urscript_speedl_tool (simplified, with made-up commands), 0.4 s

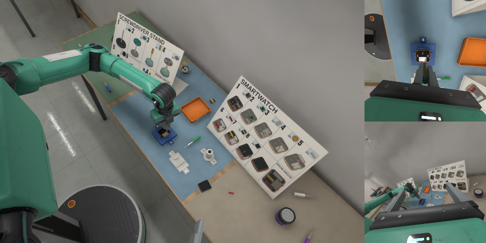R 89 537 57, 26 21 94, 87 37 -32, 110. L -64 922 547, 0 100 0, 87 0 48, 11. Base. Camera 1021, 0 85 52, 100 -1 0

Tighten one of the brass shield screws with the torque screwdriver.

right: speedl(in_tool([0.000, 0.000, 0.000, 0.00, 0.00, 0.00]), a=5)
right: rq_move(0)
left: speedl(in_tool([-0.002, 0.000, 0.012, 0.00, 0.00, 0.25]), a=5)
left: rq_move(240)
set_base([0.000, 0.000, 0.000])
